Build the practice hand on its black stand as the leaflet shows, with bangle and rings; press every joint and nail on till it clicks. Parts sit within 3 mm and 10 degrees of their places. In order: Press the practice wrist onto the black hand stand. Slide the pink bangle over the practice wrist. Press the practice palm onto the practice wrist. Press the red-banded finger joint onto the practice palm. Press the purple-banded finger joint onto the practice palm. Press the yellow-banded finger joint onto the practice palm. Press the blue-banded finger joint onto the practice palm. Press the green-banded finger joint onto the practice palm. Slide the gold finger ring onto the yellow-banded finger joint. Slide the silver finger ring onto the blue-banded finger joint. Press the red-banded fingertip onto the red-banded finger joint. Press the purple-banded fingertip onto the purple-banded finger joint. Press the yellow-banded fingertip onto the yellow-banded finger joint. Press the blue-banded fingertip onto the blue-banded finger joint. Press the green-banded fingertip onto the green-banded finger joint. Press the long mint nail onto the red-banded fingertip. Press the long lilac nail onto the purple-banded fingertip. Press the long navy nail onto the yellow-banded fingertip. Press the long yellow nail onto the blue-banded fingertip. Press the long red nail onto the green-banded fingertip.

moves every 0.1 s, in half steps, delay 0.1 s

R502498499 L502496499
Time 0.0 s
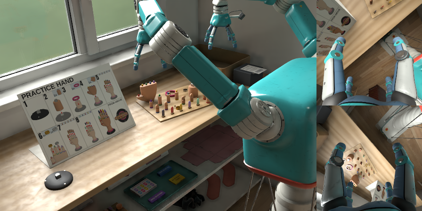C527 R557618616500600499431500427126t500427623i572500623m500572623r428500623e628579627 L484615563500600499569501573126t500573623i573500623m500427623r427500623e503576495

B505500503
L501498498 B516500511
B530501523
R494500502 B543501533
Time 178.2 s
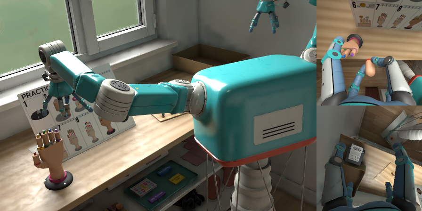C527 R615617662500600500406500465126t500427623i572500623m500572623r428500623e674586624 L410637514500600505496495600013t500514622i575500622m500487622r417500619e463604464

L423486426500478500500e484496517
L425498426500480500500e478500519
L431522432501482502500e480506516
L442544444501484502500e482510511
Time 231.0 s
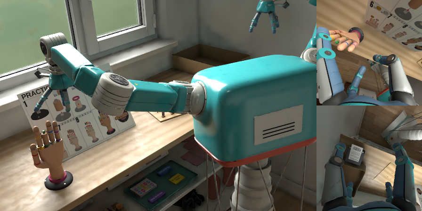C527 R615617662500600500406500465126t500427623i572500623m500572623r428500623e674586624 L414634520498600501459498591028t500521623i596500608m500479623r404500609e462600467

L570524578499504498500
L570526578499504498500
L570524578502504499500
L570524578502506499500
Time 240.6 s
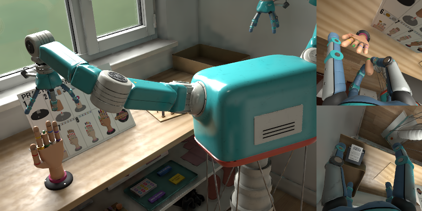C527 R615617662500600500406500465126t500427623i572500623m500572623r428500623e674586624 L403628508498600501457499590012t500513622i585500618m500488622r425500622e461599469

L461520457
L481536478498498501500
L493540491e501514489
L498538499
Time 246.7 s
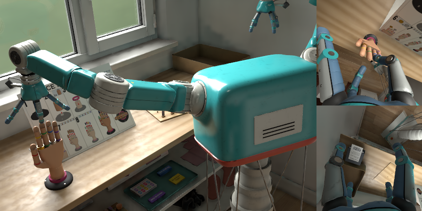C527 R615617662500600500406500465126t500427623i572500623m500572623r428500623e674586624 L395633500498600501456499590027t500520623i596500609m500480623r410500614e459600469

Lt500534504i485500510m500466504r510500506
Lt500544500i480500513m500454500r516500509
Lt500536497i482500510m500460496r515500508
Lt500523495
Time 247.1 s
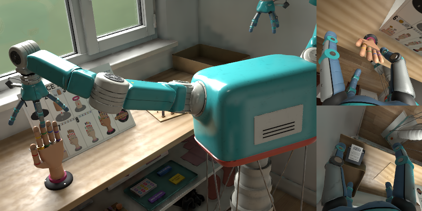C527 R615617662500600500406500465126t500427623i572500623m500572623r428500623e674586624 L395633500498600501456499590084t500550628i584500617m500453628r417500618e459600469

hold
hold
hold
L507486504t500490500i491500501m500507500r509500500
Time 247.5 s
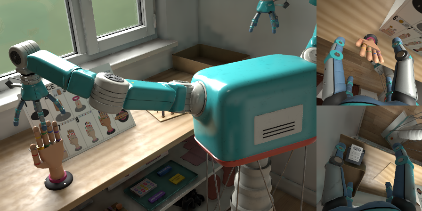C527 R615617662500600500406500465126t500427623i572500623m500572623r428500623e674586624 L395633500498600501456499590126t500572624i573500623m500428624r427500623e459600469

L516476514502502499500t500488500i487500500m500511500r512500500
L537480533501506498500t500489500i488500500m500511500r511500500
L556490550501508498500t500492499i490500499m500510499r510500499
L570502563503508497500t500494499i489500499m500510499r511500499
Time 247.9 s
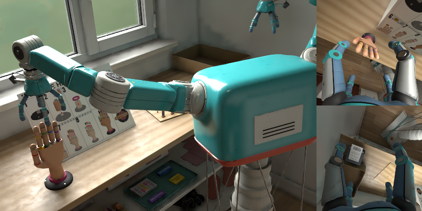C527 R615617662500600500406500465126t500427623i572500623m500572623r428500623e674586624 L399630504499600501458498591110t500561624i562500624m500438624r438500624e460600469

L576512568503508497500t500495500i489500500m500510500r511500500e513508486
L576518568503510497500t500495500i488500500m500512500r512500500e507510490
L574522568505510496500t500494500i487500500m500512500r512500500e504506493
L574522568505510496500t500493500i488500500m500512500r512500500e499504498
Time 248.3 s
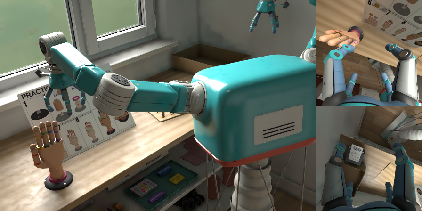C527 R615617662500600500406500465126t500427623i572500623m500572623r428500623e674586624 L415632518500600503464497593092t500555623i550500623m500449623r450500623e463600466

L576524568505512495500t500492500i488500500m500512500r512500500e493504504
L574524568505512495500t500491500i488500500m500512500r512500500e486502510
L572524569505512496500t500491500i488500500m500512500r512500500e482502516
L574524568505512496500t500488500i488500500m500512500r512500500e475502522
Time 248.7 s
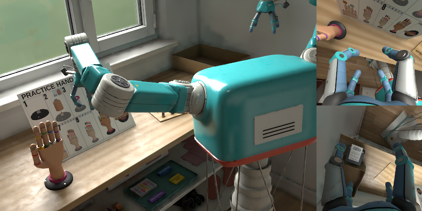C527 R615617662500600500406500465126t500427623i572500623m500572623r428500623e674586624 L432638533504600506472495596069t500545623i536500623m500463623r464500623e461601467

L576524568505512495500t500488500i488500500m500512500r512500500e469502530
L574524568505512495500t500488500i488500500m500513500r512500500
L574524568503512497500t500488500i489500500m500512500r512500500
L574522568505512496500t500488500i494500500m500506500r506500500
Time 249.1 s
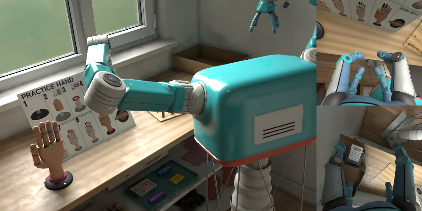C527 R615617662500600500406500465126t500427623i572500623m500572623r428500623e674586624 L448644549507599508481493598041t500532623i523500623m500477624r477500624e455601473

L574524568505512495500t500488500i495500500m500505500r505500500
L574524568505512495500t500496498i493500497m500508497r508500497
L576524568505512496500t500486492i476500486m500524486r524500486
L576524568505514496500t500497499i496500498m500504498r504500498
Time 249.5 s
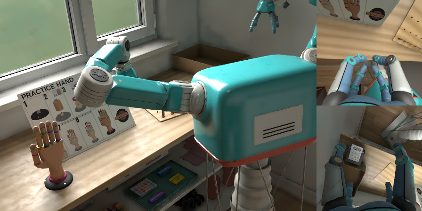C527 R615617662500600500406500465126t500427623i572500623m500572623r428500623e674586624 L465650564511599510490491599020t500518623i515500623m500485623r485500623e444602488

L574524568505514496500t500487495i486500492m500514492r514500492
L574524570505512495500t500483491i478500483m500524481r522500482
L574524568503512495500t500504503i508500504m500493503r492500504e477528623
L576524568503512497500t500506505
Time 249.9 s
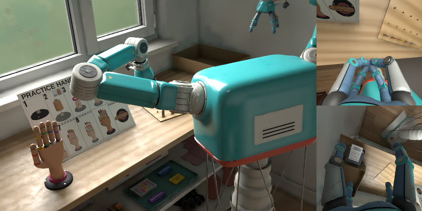C527 R615617662500600500406500465126t500427623i572500623m500572623r428500623e674586624 L481656579515598512499488599002t500508619i505500618m500493619r495500618e434609512

L576524568505512496500t500507504
L573524566505512496500
L573524566505512496500t500501500
L576524568505510496500
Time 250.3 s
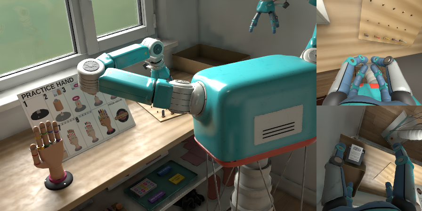C527 R615617662500600500406500465126t500427623i572500623m500572623r428500623e674586624 L498662594519597513508485599015t500515623i514500623m500486623r486500623e434615540

L576524568505510496500
L574524568505510496500e546518595
L574526568503510497500
L571528565503510497500
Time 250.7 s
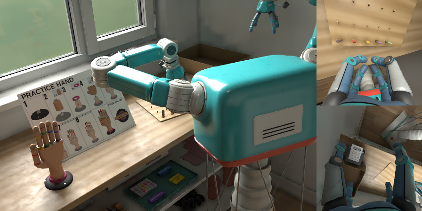C527 R615617662500600500406500465126t500427623i572500623m500572623r428500623e674586624 L515668610522596514516482597016t500515623i515500623m500485623r485500623e442621563

L567532558503508497500
L556532549504506499500
L545534541504506499500
L531534529503506497500
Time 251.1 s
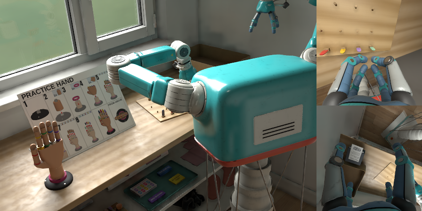C527 R615618662500600500406500465126t500427623i572500623m500572623r428500623e674586624 L529675623525596514522481596016t500515623i515500623m500485623r485500623e454626578

L519534515
L508526506502502499500
L502518499
hold
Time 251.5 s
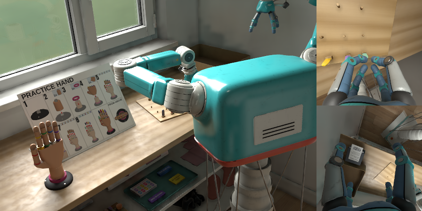C527 R615617662500600500406500465126t500427623i572500623m500572623r428500623e674586624 L534683627526595514525479595016t500515623i515500623m500485623r485500623e458631582

hold
hold
L502506499
L502514499
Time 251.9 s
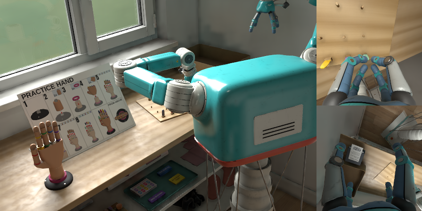C527 R615617662500600500406500465126t500427623i572500623m500572623r428500623e674586624 L534684627526595515525479595016t500515623i515500623m500485623r485500623e458632582

L502516499
L500514500
L499510498
L501506498
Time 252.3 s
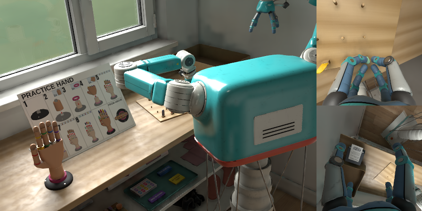C527 R615617662500600500406500465126t500427623i572500623m500572623r428500623e674586624 L534687628526595515525479595016t500515623i515500623m500485623r485500623e458634582

L501502498
hold
hold
Lt500496500i496500500m500503500r504500500
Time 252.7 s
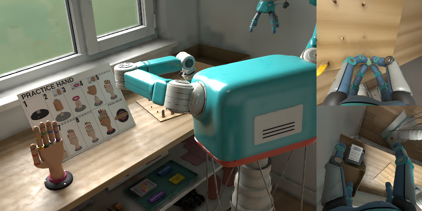C527 R615617662500600500406500465126t500427623i572500623m500572623r428500623e674586624 L534689627526595515525479595016t500515623i515500623m500485623r485500623e458635582

Li495500500m500504500r505500500
Lt500495500i495500500m500504500r505500500
Lt500495500i495500500m500505500r506500500
Lt500496500i495500500m500505500r506500500
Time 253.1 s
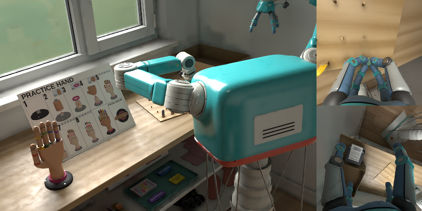C527 R615617662500600500406500465126t500427623i572500623m500572623r428500623e674586624 L534689627526595515525479595010t500511623i511500623m500488623r489500623e458635582

Lt500495500i495500500m500505500r506500500
Lt500499499i497500499m500502499r503500498
Lt500486491i479500485m500521486r522500484
Lt500474478i464500465m500536466r537500464
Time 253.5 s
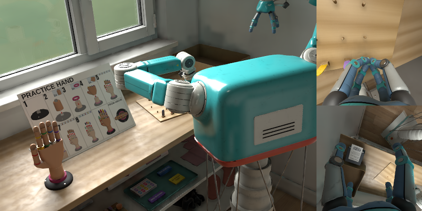C527 R615617662500600500406500465126t500427623i572500623m500572623r428500623e674586624 L534688627526595515525479595005t500509624i509500625m500490624r492500625e458635582

Lt500468469i459500450m500541451r542500449
L500494500t500470471i460500452m500540453r541500451
L502484499t500471472
L502470499t500471473
